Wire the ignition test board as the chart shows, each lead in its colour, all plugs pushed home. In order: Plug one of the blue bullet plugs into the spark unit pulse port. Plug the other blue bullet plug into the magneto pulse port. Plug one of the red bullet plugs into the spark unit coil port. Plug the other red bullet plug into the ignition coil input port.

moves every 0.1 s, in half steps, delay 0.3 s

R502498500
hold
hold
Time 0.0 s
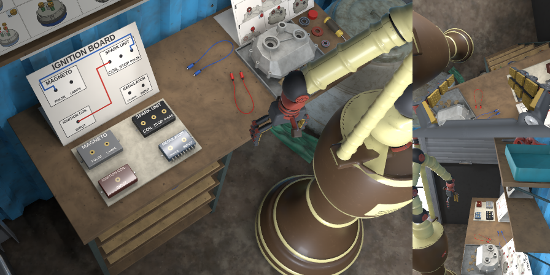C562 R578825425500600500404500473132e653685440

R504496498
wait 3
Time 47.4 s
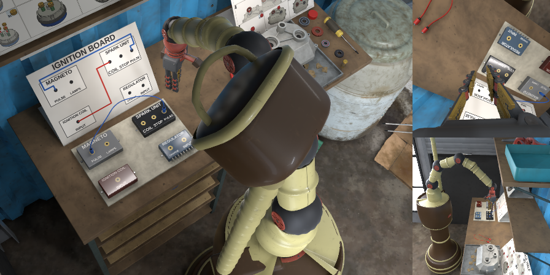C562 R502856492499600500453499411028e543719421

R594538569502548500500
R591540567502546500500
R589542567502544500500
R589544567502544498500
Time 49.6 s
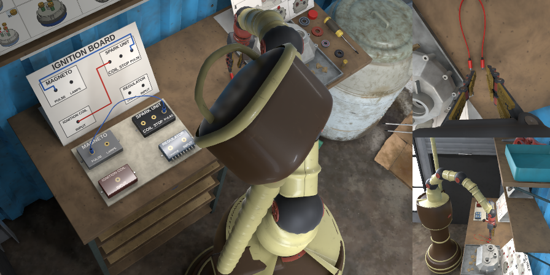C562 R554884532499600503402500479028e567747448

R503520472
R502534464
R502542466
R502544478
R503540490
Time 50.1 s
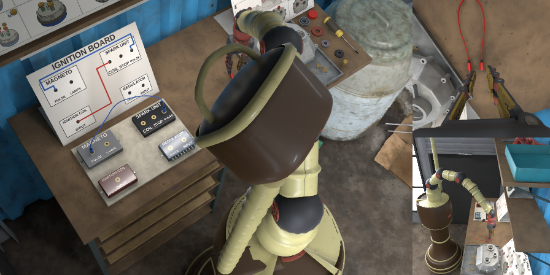C562 R554887529499600503402500479028e567748448

R502526496
R502514496
hold
hold
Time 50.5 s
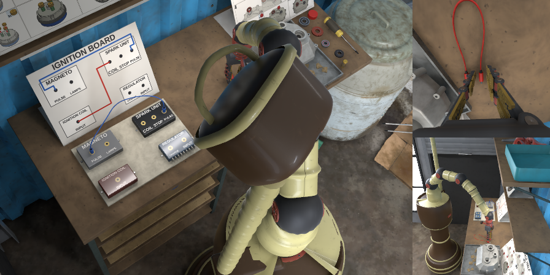C562 R555896525499600503402500479028e567752449

R502500498502500498480
hold
hold
Re498522502
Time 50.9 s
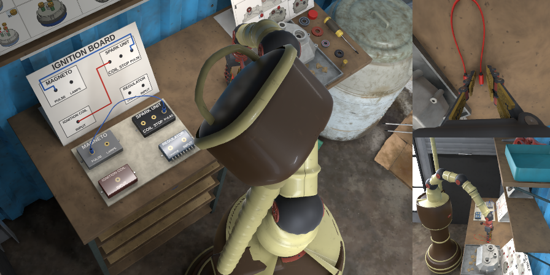C562 R555897525499600503402499479028e567753449

hold
hold
hold
R502500498500500500500
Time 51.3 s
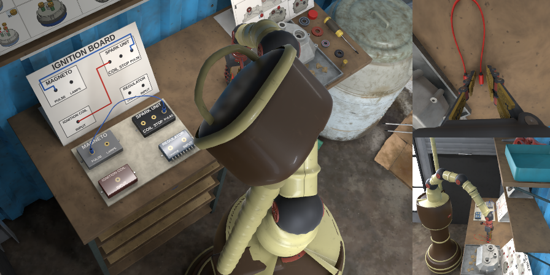C562 R555897525499600503402500478028e567753449

hold
hold
R502498498
hold
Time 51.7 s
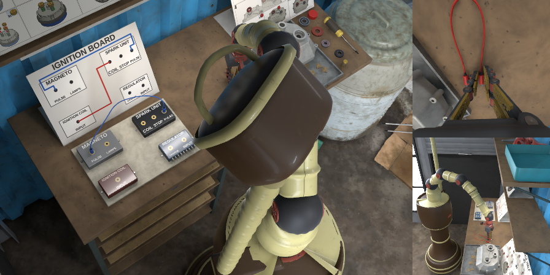C562 R554897525499600503402500479012e567753449

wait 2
R502480498
R502458496
R497418494
R492388485500496500500
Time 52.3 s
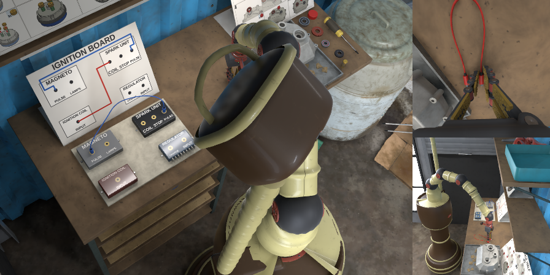C562 R555896525499600503402500478011e567752449

R483374472498488498500
R475380454492478499500
R464394441485468495500
R453406432481458492500
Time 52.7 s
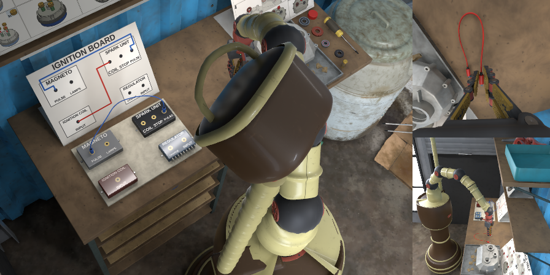C562 R553876522499600504403500475011e566737441

R442422426477450488500
R435432420472444485500
R429450419472438479500
R426464421473436475500
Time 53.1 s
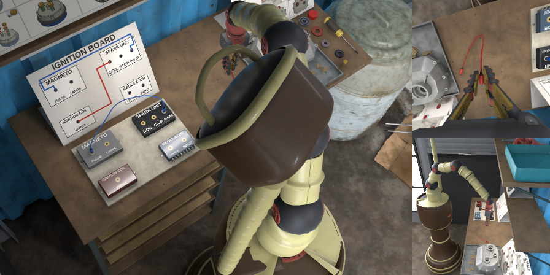C562 R544857509505600493414501448011e561723432

R420480424477434470500
R416490430479434468500
R413496437483434468500
R414500443486436465500
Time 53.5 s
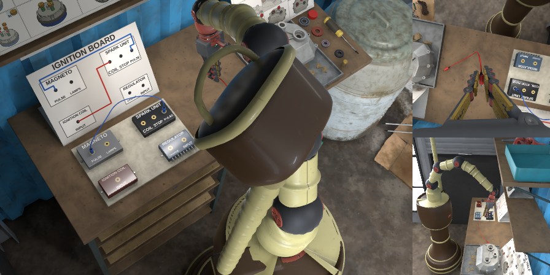C562 R528849493528594483446501416011e546722426

R414502447492436465500
R413502453496438464500
R413500457500438466500
R416502462504440465500
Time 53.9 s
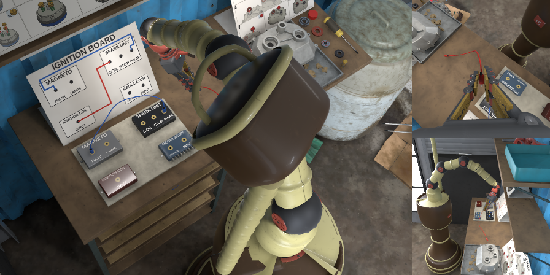C562 R509850481557582495491499400011e524728419

R420502468511442467500
R422506470513442469500
R425510474515442470500
R431516475519444470500
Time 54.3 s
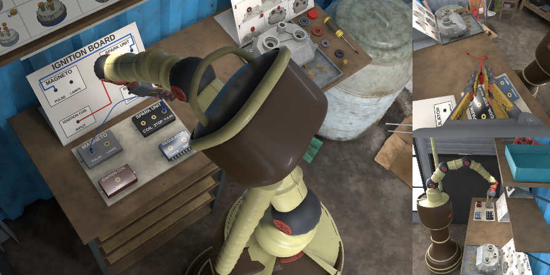C562 R491850473572565525534499406011e506736407

R437524478523446473500
R446536481524448475500
R462558486526454477500
R481578490526460481500
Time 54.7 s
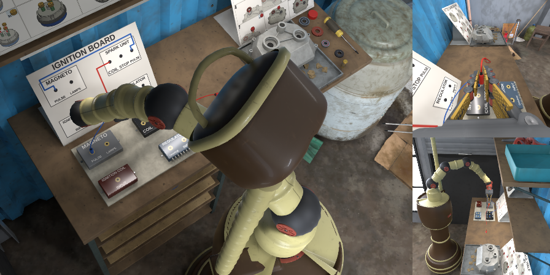C562 R475854468566543561569498427011e494746394

R495586494517474488500
R502578498508488497500
R504556502
R506534499
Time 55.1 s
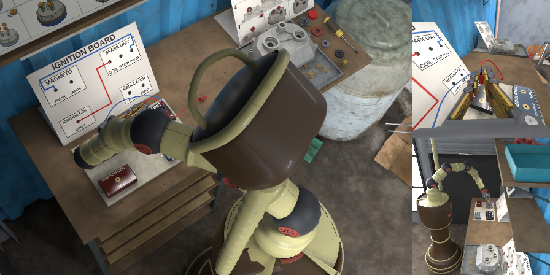C562 R469869465551523583586497448011e486763388

R506512497
R504502498500500500500
hold
hold
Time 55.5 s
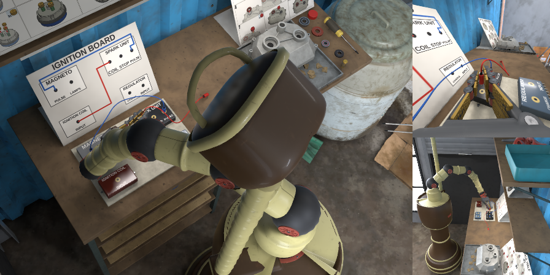C562 R469878465550522584586498449011e485771388

hold
hold
hold
R506496499
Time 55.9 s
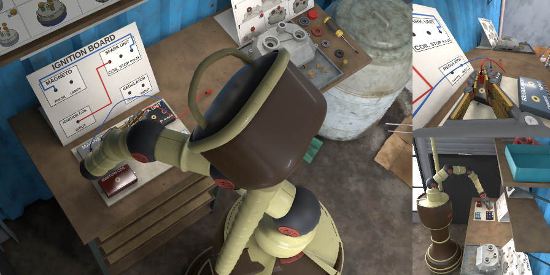C562 R469878465550522584586498449011e485772389

hold
R506496497
hold
hold
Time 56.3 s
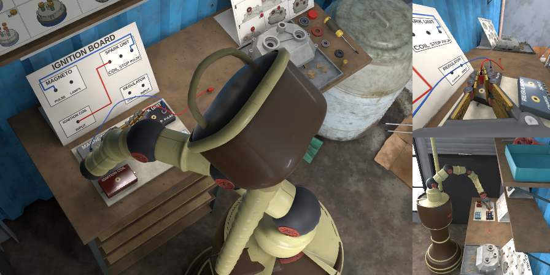C562 R469878466550522584586498449011e485771389

R502496500
hold
hold
hold
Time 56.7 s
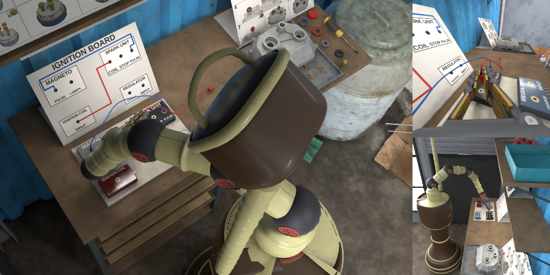C562 R469878465550522584586498449011e485771389

hold
hold
hold
hold
R502504500
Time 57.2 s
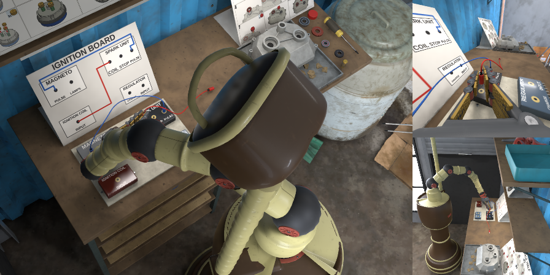C562 R469878465550522584586498449011e485771389

R502512500
R502516500
R502516500
R502512500
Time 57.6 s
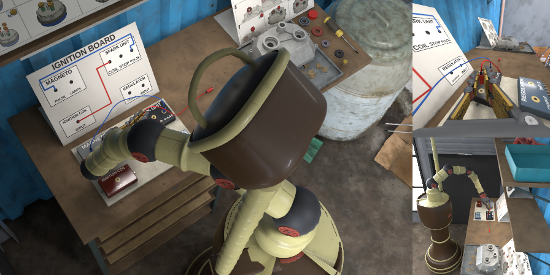C562 R469879466550522584586498449011e484773389

R504508498
R504506498
R502506498
R501504494
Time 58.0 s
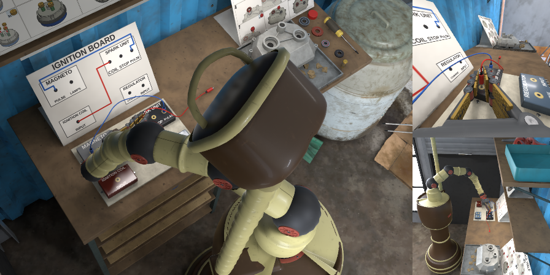C562 R469883466550522584586498449011e484776389

R499504492
R497504490
R497504488
R497504490
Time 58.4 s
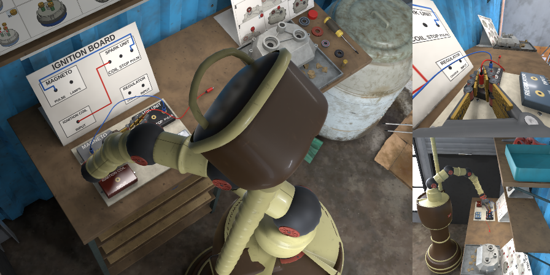C562 R469884466550521584586498449012e484778389

R499504494
hold
hold
hold
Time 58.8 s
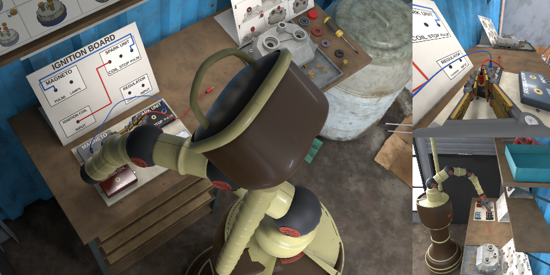C562 R468884464550521584586498449012e483778388

R502506496
R502510496
R502512498
R502512498
R502510498
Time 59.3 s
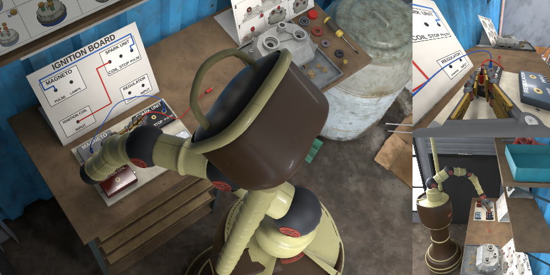C562 R468885464550521584586498449012e483779388

hold
hold
R504506500
R504506502
